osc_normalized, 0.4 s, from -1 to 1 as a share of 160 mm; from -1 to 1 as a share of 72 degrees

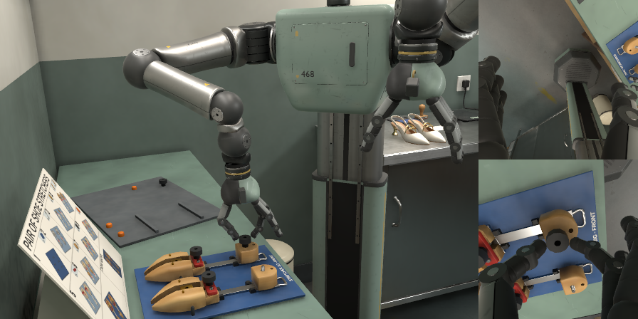R 406 -123 935, -4 5 -100, -56 82 6, 27, tips 0 -24 144, 23 78 145, 0 21 146, -23 80 145. L 499 256 1207, 0 0 -100, 0 -100 0, 126, tips 0 76 145, 23 -74 147, 0 -74 147, -23 -74 147. Base. Camera 1325 354 1429, -85 -45 -29, -45 89 -4

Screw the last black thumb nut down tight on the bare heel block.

[-0.051, -0.172, 0.171, 0.000, 0.000, 0.010, 0.44, 0.000, -0.012, 0.006, 0.000, 0.104, -0.062, 0.000, 0.017, 0.000, 0.000, 0.104, -0.063, -0.001, 0.003, 0.000, 0.000, 0.000, 0.000, -1.00, 0.000, 0.000, 0.000, 0.000, 0.000, 0.000, 0.000, 0.000, 0.000, 0.000, 0.000, 0.000, 0.000, 0.000, 0.000]
